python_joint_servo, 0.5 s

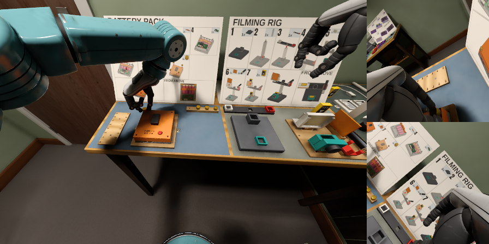R joints 136 75 -69 121 92 -100 46, 478 -331 217, 0 0 -100, 100 0 0, 16, tips 15 25 125, 15 69 126, 6 43 74. L joints 130 -3 -111 64 105 -115 160, 585 76 53, 0 0 -100, 18 -98 0, 6, tips 15 -29 125, 16 -58 126, 6 -43 74. Torso joints 96. Base. Head -9 49. Camera 250 -12 341, 65 -10 -75, -16 -99 0
right.servo_j([2.374, 1.302, -1.200, 2.117, 1.614, -1.751, 0.807])
right.gripper.move(0.016)
right.move_thumb(0.015, 0.025, 0.125)
right.move_index(0.015, 0.069, 0.126)
right.move_middle(0.006, 0.043, 0.074)
left.servo_j([2.276, -0.045, -1.939, 1.123, 1.837, -2.007, 2.784])
left.gripper.move(0.006)
left.move_thumb(0.015, -0.029, 0.125)
left.move_index(0.016, -0.058, 0.126)
left.move_middle(0.006, -0.043, 0.074)
torso.move(0.096)
base.move(0.000, 0.000, 0.000)
head.move(-0.156, 0.849)

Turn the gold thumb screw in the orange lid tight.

right.servo_j([2.374, 1.300, -1.200, 2.115, 1.613, -1.752, 0.806])
right.gripper.move(0.017)
right.move_thumb(0.015, 0.024, 0.125)
right.move_middle(0.006, 0.044, 0.074)
left.servo_j([2.376, 0.031, -1.988, 1.400, 1.719, -1.814, 2.505])
left.gripper.move(0.000)
left.move_thumb(0.017, -0.046, 0.120)
left.move_index(0.018, -0.045, 0.121)
left.move_middle(0.007, -0.043, 0.068)
head.move(-0.157, 0.849)
